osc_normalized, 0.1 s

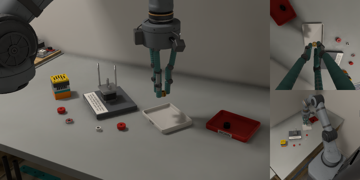R 575 -242 92, 0 -1 -100, -99 -10 0, 20. Base. Camera -217 -584 535, 78 42 -46, 46 -89 -3

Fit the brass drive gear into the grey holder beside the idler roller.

[0.007, 0.120, 0.108, 0.000, 0.000, 0.000, 0.83, 0.000, 0.000, 0.000]
